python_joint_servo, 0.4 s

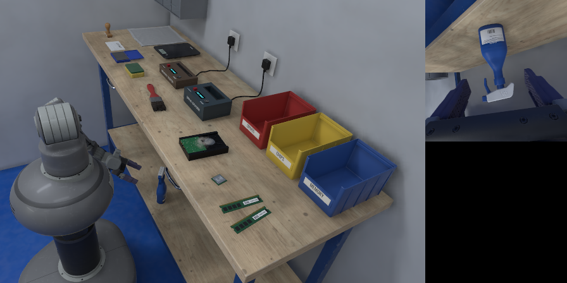R joints -89 111 -26 70 -40 40 161, 354 272 422, 75 -43 -50, 50 87 1, 94. Torso joints 16. Camera -19 -933 1611, 45 66 -60, 86 -50 10
arm.servo_j([-1.550, 1.932, -0.450, 1.226, -0.700, 0.707, 2.818])
arm.gripper.move(0.094)
torso.move(0.016)

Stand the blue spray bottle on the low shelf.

arm.servo_j([-1.552, 1.928, -0.446, 1.227, -0.697, 0.713, 2.815])
